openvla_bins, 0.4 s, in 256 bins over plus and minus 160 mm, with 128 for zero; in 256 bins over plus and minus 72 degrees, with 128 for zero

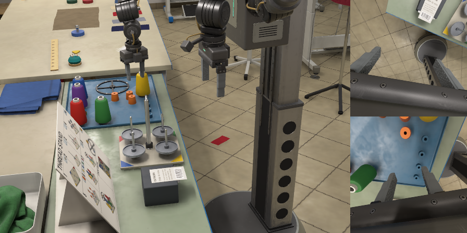R -170 -174 2089, 3 88 46, 87 -25 43, 53. L 107 -92 1389, 3 88 47, -29 -44 85, 110. Base. Camera 984, -3 -88 -47

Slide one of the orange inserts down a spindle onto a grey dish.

127 96 201 128 131 129 122 128 128 128 128 128 128 255 128 128 128
